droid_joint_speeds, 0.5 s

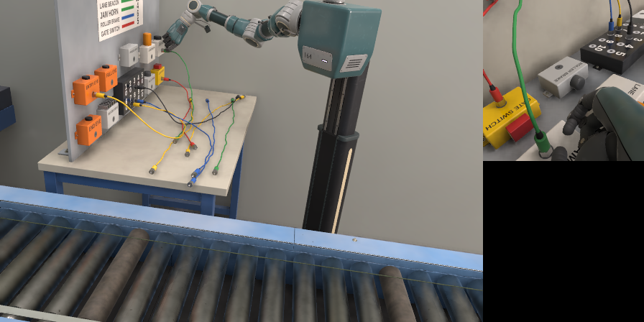R joints -42 62 77 57 83 -75 -136, 212 -836 1074, 31 -72 -62, 59 66 -47, 7, tips 20 32 106, 18 64 108, 6 45 63, -10 42 56, -22 42 51. Torso joints 804. Base. Camera 1140 988 1486, -56 -71 -43, -81 58 9

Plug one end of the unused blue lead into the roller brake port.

[-0.01, -0.01, 0.02, 0.03, -0.01, -0.01, 0.02, 0.91, -0.002, -0.001, 0.000, 0.000, 0.000, 0.000, 0.000, -0.001, 0.013, 0.000, -0.001, 0.010, 0.000, -0.001, 0.007, 0.000, 0.000, 0.000, -0.002]
